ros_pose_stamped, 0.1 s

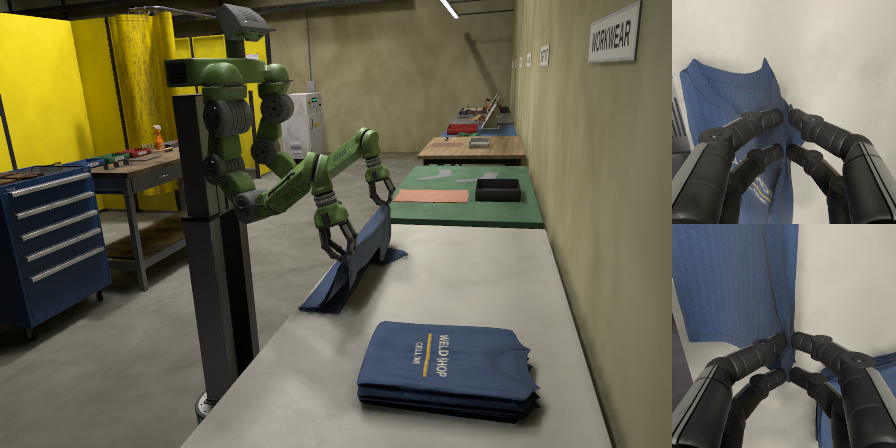R 472 -344 974, 26 1 -97, 97 0 26, 1, tips 18 -3 147, 18 14 147, -18 12 147, -18 -5 146. L 474 259 973, 26 -1 -97, 97 0 26, 2, tips 18 10 147, 18 -8 146, -18 -7 146, -18 10 147. Base. Camera 849 -1619 1448, -28 92 -28, 96 28 -5
right_pose: {position: {x: 0.4718, y: -0.3439, z: 0.9738}, orientation: {x: 0.701, y: 0.701, z: 0.094, w: 0.090}}
right_gripper: {position: 0.0010}
right_thumb: {thumb_x: 0.0180, thumb_y: -0.0034, thumb_z: 0.1468}
right_index: {index_x: 0.0184, index_y: 0.0136, index_z: 0.1473}
right_middle: {middle_x: -0.0184, middle_y: 0.0117, middle_z: 0.1473}
right_ring: {ring_x: -0.0184, ring_y: -0.0051, ring_z: 0.1463}
left_pose: {position: {x: 0.4743, y: 0.2594, z: 0.9731}, orientation: {x: 0.702, y: 0.700, z: 0.090, w: 0.093}}
left_gripper: {position: 0.0023}
left_thumb: {thumb_x: 0.0184, thumb_y: 0.0101, thumb_z: 0.1470}
left_index: {index_x: 0.0184, index_y: -0.0081, index_z: 0.1461}
left_middle: {middle_x: -0.0184, middle_y: -0.0068, middle_z: 0.1464}
left_ring: {ring_x: -0.0184, ring_y: 0.0096, ring_z: 0.1468}
base: {forward: 0.0000, left: 0.0000, turn_left: 0.000}

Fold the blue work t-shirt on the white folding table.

right_pose: {position: {x: 0.4778, y: -0.3437, z: 0.9676}, orientation: {x: 0.701, y: 0.702, z: 0.091, w: 0.087}}
right_gripper: {position: 0.0000}
right_thumb: {thumb_x: 0.0181, thumb_y: 0.0223, thumb_z: 0.1305}
right_index: {index_x: 0.0184, index_y: -0.0238, index_z: 0.1250}
right_middle: {middle_x: -0.0184, middle_y: -0.0260, middle_z: 0.1236}
right_ring: {ring_x: -0.0184, ring_y: 0.0278, ring_z: 0.1236}
left_pose: {position: {x: 0.4803, y: 0.2595, z: 0.9673}, orientation: {x: 0.703, y: 0.700, z: 0.090, w: 0.088}}
left_gripper: {position: 0.0000}
left_thumb: {thumb_x: 0.0182, thumb_y: -0.0158, thumb_z: 0.1322}
left_index: {index_x: 0.0184, index_y: 0.0268, index_z: 0.1239}
left_middle: {middle_x: -0.0184, middle_y: 0.0275, middle_z: 0.1231}
left_ring: {ring_x: -0.0184, ring_y: -0.0262, ring_z: 0.1238}
base: {forward: 0.0002, left: 0.0000, turn_left: 0.000}
